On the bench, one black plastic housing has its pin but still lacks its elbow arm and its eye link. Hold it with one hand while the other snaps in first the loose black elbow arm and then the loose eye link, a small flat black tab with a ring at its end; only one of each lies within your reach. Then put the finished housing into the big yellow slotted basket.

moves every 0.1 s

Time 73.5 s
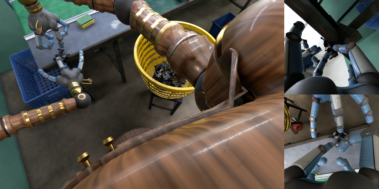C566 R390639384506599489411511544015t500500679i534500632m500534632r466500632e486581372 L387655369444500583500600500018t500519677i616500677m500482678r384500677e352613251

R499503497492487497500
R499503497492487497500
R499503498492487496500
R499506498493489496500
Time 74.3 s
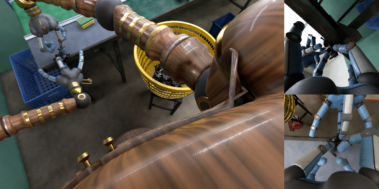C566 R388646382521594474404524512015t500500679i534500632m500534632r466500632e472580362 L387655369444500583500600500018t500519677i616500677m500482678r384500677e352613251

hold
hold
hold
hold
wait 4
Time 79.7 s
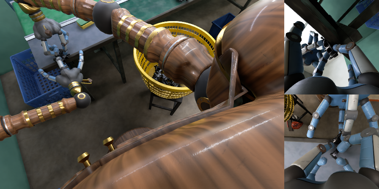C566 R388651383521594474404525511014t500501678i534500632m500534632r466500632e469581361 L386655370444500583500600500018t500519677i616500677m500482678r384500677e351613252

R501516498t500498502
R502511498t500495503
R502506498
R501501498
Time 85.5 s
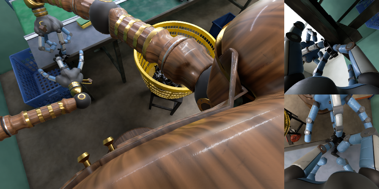C566 R387649382516590460410529532017t500498680i534500632m500534632r466500632e468580359 L387654369444500583500600500018t500519677i616500677m500482678r384500677e352613251

Rt500502499
R502500499
hold
hold
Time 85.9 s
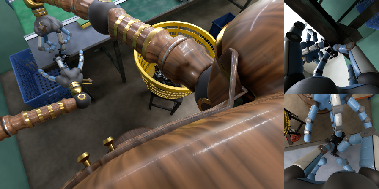C566 R387649382515591460410529532015t500500679i534500632m500534632r466500632e467580358 L387654369444500583500600500018t500519677i616500677m500482678r384500677e352613251

hold
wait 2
R504499498
hold
hold
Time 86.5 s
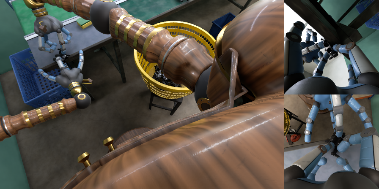C566 R388649382515591461410529532015t500500679i534500632m500534632r466500632e468580359 L387655369444500583500600500018t500519677i616500677m500482678r384500677e352613251

hold
R502501498
R502503498
R502504498
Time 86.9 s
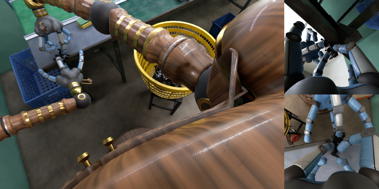C566 R387650382516591460410529532014t500500678i534500632m500534632r466500632e468580359 L387655369444500583500600500018t500519677i616500677m500482678r384500677e352613251

R502504499
R502506499
R503508498
R503510498
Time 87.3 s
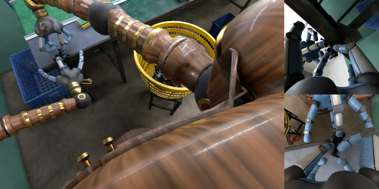C566 R387651382516590460410529531014t500501678i534500632m500534632r466500632e467580358 L386655369444500583500600500018t500519677i616500677m500482678r384500677e352613251

R502512499t500499501
R502514499t500498501
R503515498
R503506498t500495503
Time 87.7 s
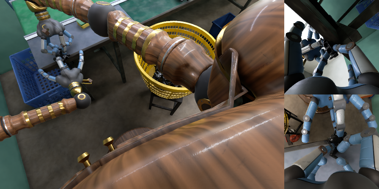C566 R387654383516590460410529532011t500504676i534500632m500534632r466500632e466581357 L387655369444500583500600500018t500519677i616500677m500482678r384500677e352613251

R503506497t500494504
Rt500493504
Rt500494503
Rt500489505
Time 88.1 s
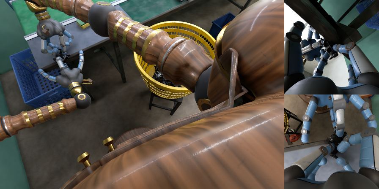C566 R387654383515591461410529532011t500504677i534500632m500534632r466500632e466582357 L387655369444500583500600500018t500519677i616500677m500482678r384500677e352613251

Rt500492504
R503506498t500490505
R502504498t500490505
R500503499t500489506
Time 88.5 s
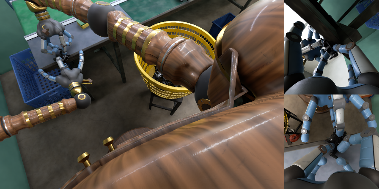C566 R387654383515591461410529532012t500502677i534500632m500534632r466500632e466581357 L387655369444500583500600500018t500519677i616500677m500482678r384500677e352613251

R499500500
R500498500t500491505
R502495498
R503492498t500494503
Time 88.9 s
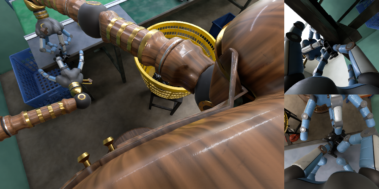C566 R386653384515590460410529532019t500495681i534500632m500534632r466500632e461578352 L387655369444500583500600500018t500519677i616500677m500482678r384500677e352613251

R504490498t500497501
R504490496t500499500
R506492496
R508494496t500501499
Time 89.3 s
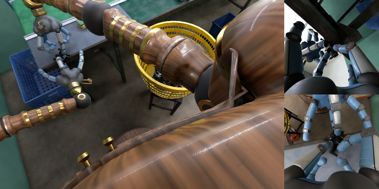C566 R386649383516591461410529532021t500493682i534500632m500534632r466500632e464578356 L387655369444500583500600500018t500519677i616500677m500482678r384500677e352613251

R509496495t500504498
R509497495t500506497
R507498495t500503499
R506499496t500503499
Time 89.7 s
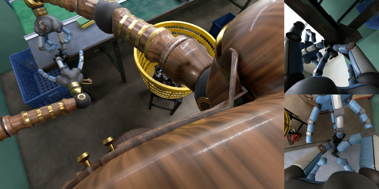C566 R389648382515591461410529532016t500499679i534500632m500534632r466500632e471582361 L387655368444500583500600500018t500519677i616500677m500482678r384500677e352613250

Rt500502499
hold
hold
hold
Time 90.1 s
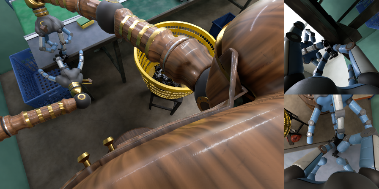C566 R389648381515591461410529532014t500501678i534500632m500534632r466500632e472582362 L387655368444500583500600500018t500519677i616500677m500482678r384500677e352613250

hold
R502496500500497501500
R502493501501493503500
R502493501502484507500t500499500
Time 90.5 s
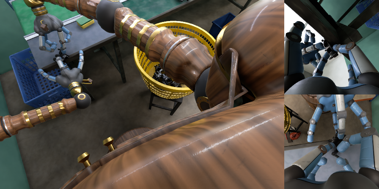C566 R389647382516591462408527527014t500501678i534500632m500534632r466500632e472582362 L387655369444500583500600500018t500519677i616500677m500482678r384500677e352613250

R503495501503475511500e511498509
R503496500503472513500
R504496500503471513500
R503498499503471513500
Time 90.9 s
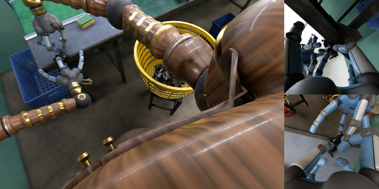C566 R390646383512596473402507483015t500500678i534500632m500534632r466500632e480583368 L387655369444500583500600500018t500519677i616500677m500482678r384500677e352613250

R503500498503471512500
R503500498503471512500e516504509
R502499499503471513500
R502499499503471513500
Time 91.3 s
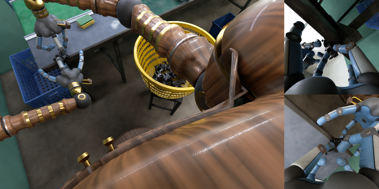C566 R390646382503598482419492442015t500500678i534500632m500534632r466500632e489585373 L387655369444500583500600500018t500519677i616500677m500482678r384500677e352613250

R503502498503472512500
R503503498502475511500
R502504498502479509500e513506505
R501504499502484507500e509502504
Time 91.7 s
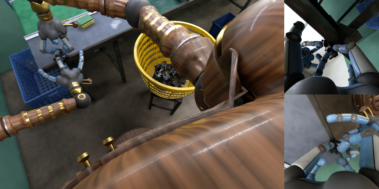C566 R390648382494599485447485417015t500500678i534500632m500534632r466500632e496588376 L387655369444500583500600500018t500519677i616500677m500482678r384500677e352613250

R501502499501489505500e506505501
R501500499500495503500
R501500499
R501499499500500500500
hold
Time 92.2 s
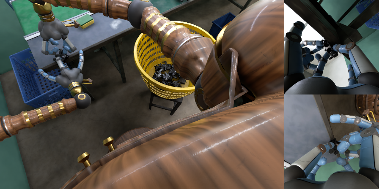C566 R390648382492599485454483413015t500500678i534500632m500534632r466500632e499590376 L387655369444500583500600500018t500519677i616500677m500482678r384500677e352613250

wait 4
R500499500
hold
R500499500
hold
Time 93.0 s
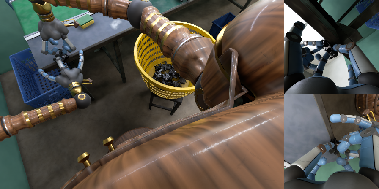C566 R390648382492599485454483413015t500500678i534500632m500534632r466500632e498590376 L387655369444500583500600500018t500519677i616500677m500482678r384500677e352613250

hold
R501501500
R502502500
R502503500
R501503500
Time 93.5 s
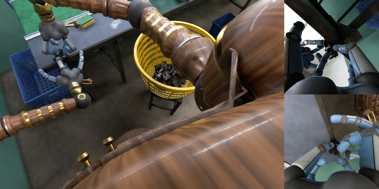C566 R390649382492599485454483413015t500500678i534500632m500534632r466500632e498590376 L387655369444500583500600500018t500519677i616500677m500482678r384500677e352613250

R501504500
R501503499
R501503499t500501500
R500503498
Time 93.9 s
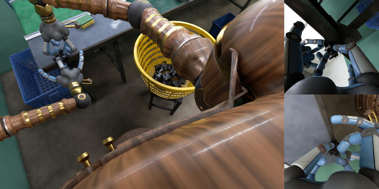C566 R390650382492599485453483413013t500502677i534500632m500534632r466500632e498591376 L386655369444500583500600500018t500519677i616500677m500482678r384500677e352613251

hold
Rt500497502
Rt500496502
Rt500496503
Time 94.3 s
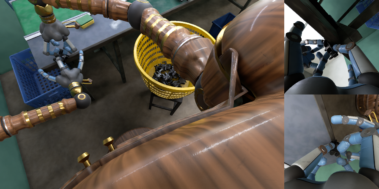C566 R390650382492599485453483413012t500503677i534500632m500534632r466500632e498591376 L386655369444500583500600500018t500519677i616500677m500482678r384500677e351613251

Rt500495503
hold
Rt500498501
Rt500495502
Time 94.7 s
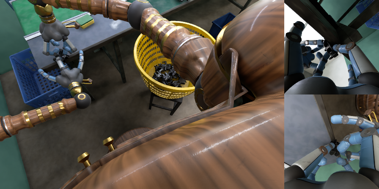C566 R390650382492599485453483413012t500502678i534500632m500534632r466500632e498591376 L386655369444500583500600500018t500519677i616500677m500482678r384500677e351613251

hold
R500504498t500494503
R500505497t500494503
R500507496t500493504
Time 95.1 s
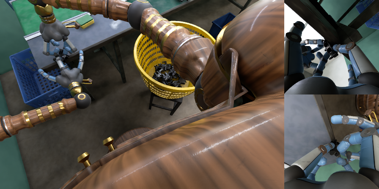C566 R390651382492599485453483413013t500502678i534500632m500534632r466500632e498591376 L386655369444500583500600500018t500519677i616500677m500482678r384500677e351613251

R499508496
R499509496
R499510495t500492504
R499511495
R498511494t500490505
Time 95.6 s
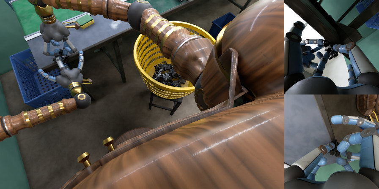C566 R389651383492599486453483413012t500503677i534500632m500534632r466500632e498591376 L386655369444500583500600500018t500519677i616500677m500482678r384500677e351613251

R498511494
Rt500489506
Rt500488506
hold
Rt500487506
hold
Rt500487507
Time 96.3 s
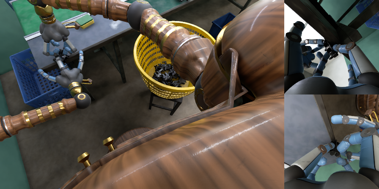C566 R389651383492599485453483413013t500502677i534500632m500534632r466500632e497591376 L386655369444500583500600500018t500519677i616500677m500482678r384500677e351613251

Rt500487507
Rt500486507
R499512495498500501500
R499513495496500502500
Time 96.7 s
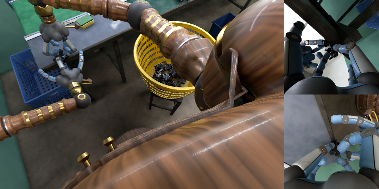C566 R389651382491598485453482413013t500502678i534500632m500534632r466500632e498592376 L386655369444500583500600500018t500519677i616500677m500482678r384500677e351613251

R499514495495500502500t500485507
R499514494495499502500
R499515494495499503500
R499515494494500503500t500484507e502510498 Lm501534476
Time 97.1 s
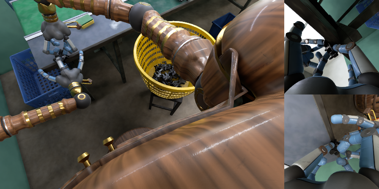C566 R389651383487597478455475414014t500501678i534500632m500534632r466500632e499594376 L386655369444500583500600500018t500519677i616500677m500482678r384500677e351613251

R499516493494500502500
R498516492495500502500t500483507
R498516492495500502500t500484507
R498516491495499502500
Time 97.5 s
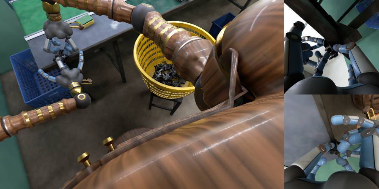C566 R389651383484595472455467417014t500501677i534500632m500534632r466500632e501595377 L386655369444500583500600500018t500519677i616500677m500482678r384500677e351613251

R498516490496499501500t500486507
R498515491497499501500
hold
hold
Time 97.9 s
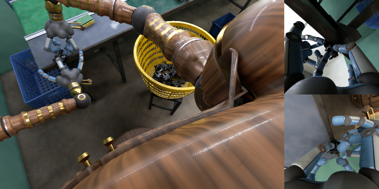C566 R389651383482593468456463418013t500502677i534500632m500534632r466500632e502597376 L386655368444500583499600500018t500519677i616500677m499482678r384500677e351613251

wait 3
R499508494
R500501498
R502495501
R503489504t500486507
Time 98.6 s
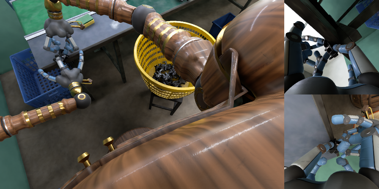C566 R390650383482593467457463418018t500497680i534500632m500534632r466500632e502596376 L386655369444500583500600500018t500519677i616500677m500482678r384500677e352613251

R506480507t500487506 L501499500
R509469509t500507497
R510458511500501500500t500513494e502476508
R511452512501502499500t500513494e502472508
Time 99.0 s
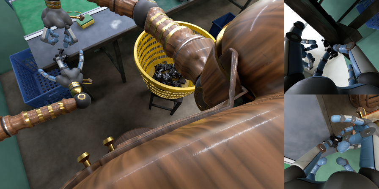C566 R393638387482593468456463418021t500493682i534500632m500534632r466500632e504590379 L387654368444500583500600500018t500519677i616500677m500482678r384500677e352613250

R512451510504506496500e501471507 L500500499
R512454507507510493500e499469506
R511457506509512492500e497467505 L501500500
R510458506510512492500e495466503
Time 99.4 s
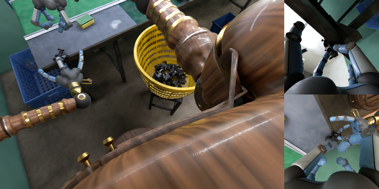C566 R398617391486597479443475422016t500499679i534500632m500534632r466500632e506576382 L386654368444500583500600500018t500519677i616500677m500482678r384500677e351613250

R510459505509512492500t500501500e494461502
R509460505509512492500e495453500 Le500498502
R509464505508511493500e496448499
R508469503507509494500e496456497
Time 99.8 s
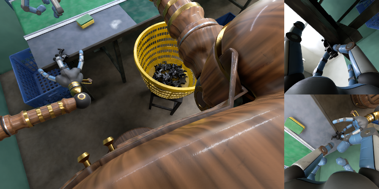C566 R402601394495600494428492432015t500500679i534500632m500534632r466500632e505556383 L386655369444500583500600500018t500519677i616500677m500482678r384500677e352612251

R507478503505507495500e494473496 L501500499
R504484502503505497500e494481496
R502492501502503498500e496487496
Re496495497
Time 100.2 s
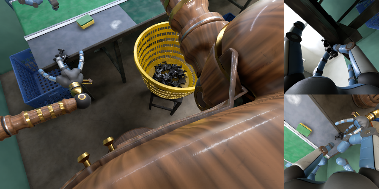C566 R404594396500600500422500438015t500500679i534500632m500534632r466500632e505546382 L386655369444500583500600500018t500519677i616500677m500482678r384500677e352613251

hold
R501499499
L501498499
L502489498
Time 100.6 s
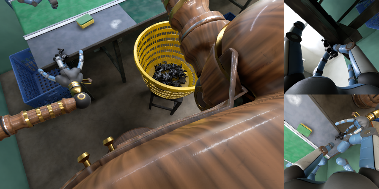C566 R404593395500600500422500438015t500500679i534500632m500534632r466500632e505545381 L387654368444500583500600500018t500519677i616500677m500482678r384500677e351612251

L503478498499502499500e493486498
L508469499494507498500e484469496
L513464501489512497500e478455494
L516468502487516496500e477449491
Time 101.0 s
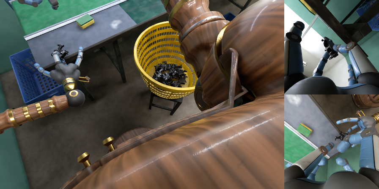C566 R404594395500600500422500438015t500500679i534500632m500534632r466500632e505546382 L390643368453509588502600491018t500519677i616500677m500482678r384500677e345601249

L517475503486517496500e479446491
L517480503486517496500e483443494
L516480504486517496500
L516480504485518496500
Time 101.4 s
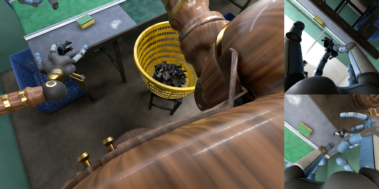C566 R404594395500600500422500438015t500500679i534500632m500534632r466500632e505546382 L398634370476530592503595470018t500519677i616500677m500482678r385500677e338577246

L519480505485518496500
L529482506485517496500e504432511
L540485508486516497500e514435526
L551491511489513498500e522452539
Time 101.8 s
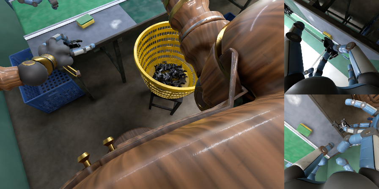C566 R404594395500600500422501438015t500500679i534500632m500534632r466500632e505545382 L411628373500550587498587451018t500519677i616500677m500482678r385500677e339549250

L558496512492509500500e526471547
L561500511493507501500e531481551
L560499511493507501500e532483548
L561500510493507501500e536485547
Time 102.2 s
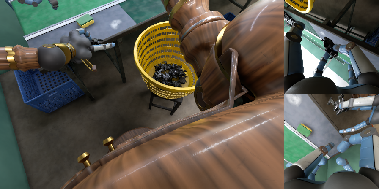C567 R404594395500600500422500438015t500500679i534500632m500534632r466500632e505545381 L436628378510559580491581442018t500519677i616500677m500482678r385500677e351539271

R501499499 L561500510494507502500e538487545
L561500510494507502500e540488542
L560499510494507501500e543487539
L560499510494507501500e545487536
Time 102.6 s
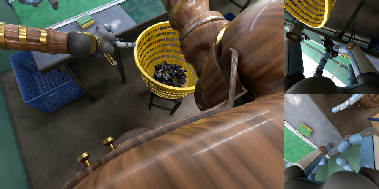C567 R404594395500600500422500438015t500500679i534500632m500534632r466500632e505545381 L459629382516565574484576437018t500519677i616500677m500482678r385500677e369533289

L560500510494507501500e545490533
L560501510494507501500e548492531
L559504509494507501500e549496529
L556513506494507502500e546505527
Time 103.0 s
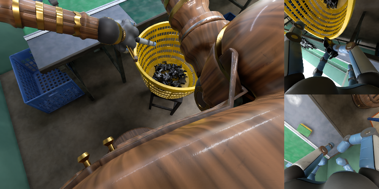C567 R404594395500600500422500438015t500500679i534500632m500534632r466500632e504545381 L489630387523573565475568431018t500519677i616500677m500482678r385500677e390529303

L553523503494507502500e546513526
L549532501494506502500e543521524
L545537500494505503500e542526522
L544540499494505503500e544529520
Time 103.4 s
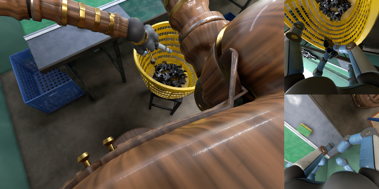C567 R403594395500600500422500438015t500500679i534500632m500534632r466500632e504545381 L511644388525580555466560428018t500519677i616500677m500482678r385500677e410537314

L544540498494506503500e544529517
L543541498495506503500e544531514
L542541500495505502500e544533511
L536546504496504502500e541539508
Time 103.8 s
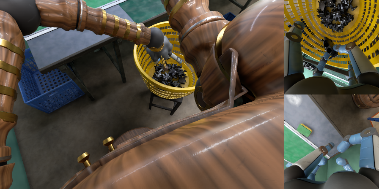C567 R403594395500600500422500438015t500500679i534500632m500534632r466500632e504546381 L530663388526585545458552426018t500519677i616500677m500482678r385500677e430550320

L527550508497503502500e537543505
L518555512498501501500e533548502
L511554514499500500500e527549499
L507547513499500500500m499534476e524544497
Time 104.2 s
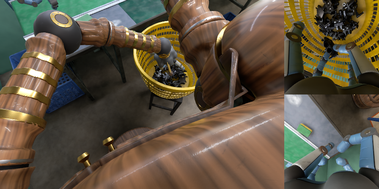C567 R403594395500600500422500438015t500500679i534500632m500534632r466500632e504545381 L540686393525588541455548425018t500519677i616500677m500482678r385500677e445568321

L504537510e520535496
L503527507
L501518505501500500500
L500509502
